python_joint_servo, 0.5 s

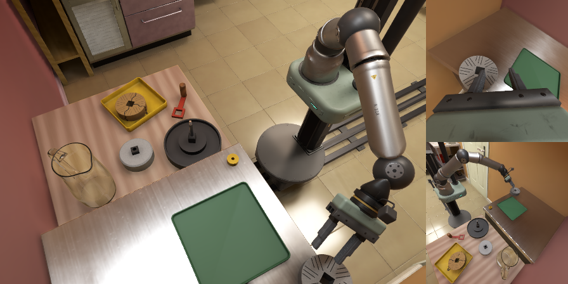R joints -43 44 24 71 -79 45 -120, 560 584 251, 78 26 -57, 52 -78 34, 53. Torso joints 526. Base. Camera 858 595 944, -25 -48 -84, -88 48 0
arm.servo_j([-0.746, 0.769, 0.425, 1.232, -1.380, 0.781, -2.086])
arm.gripper.move(0.053)
torso.move(0.526)
base.move(0.000, 0.000, 0.000)

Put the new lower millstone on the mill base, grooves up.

arm.servo_j([-0.850, 0.703, 0.290, 1.439, -1.722, 0.774, -1.977])
